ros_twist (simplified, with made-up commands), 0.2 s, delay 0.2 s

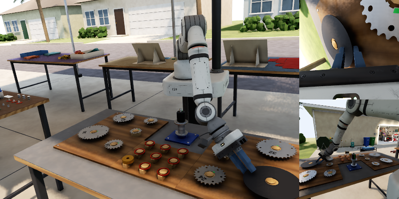R 718 371 26, 33 66 -67, -30 -60 -74, 20. Base. Camera 1446 383 514, -86 -40 -32, -39 92 -9

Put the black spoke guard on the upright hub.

twist: {linear: {x: 0.002, y: 0.001, z: 0.002}, angular: {x: 0.00, y: 0.00, z: 0.00}}
gripper: {position: 0.000}
cmd_vel: {linear: {x: 0.000, y: 0.000}, angular: {z: 0.00}}
